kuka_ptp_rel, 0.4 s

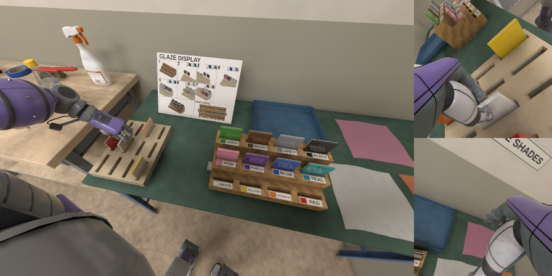R joints 132 52 -57 88 -102 109 -149, 502 -288 541, 0 0 -100, 100 0 0, 96, tips 15 -12 123, 21 106 124, 4 106 125, -13 107 122. L joints 107 101 -116 85 138 -61 -116, 287 513 78, 13 4 -99, -29 96 0, 3, tips 15 -38 125, 21 -56 126, 4 -57 125, -13 -56 122. Torso joints 463. Base. Head 28 52. Camera 138 35 543, 54 29 -79, 47 -88 0

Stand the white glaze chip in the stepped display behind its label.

R: PTP_REL {A1 -0.03, A2 -0.02, A3 -0.03, A4 -0.05, A5 -0.02, A6 -0.04, A7 -0.02}
L: PTP_REL {A1 4.36, A2 4.64, A3 7.10, A4 4.30, A5 -7.11, A6 -7.80, A7 8.91}
L: GRIP(0.0)
